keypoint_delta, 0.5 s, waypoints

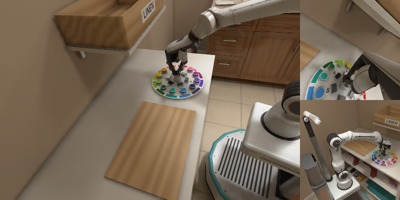R 77 545 724, -2 100 -2, -86 -1 51, 0, tips 22 51 176, 23 80 178, 9 65 89, -15 61 80, -31 59 73. Camera 1438, -8 72 69, 99 11 0

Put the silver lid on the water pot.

R510503514496500504504500500t501509498i501492498m500500500r500501500l501499501
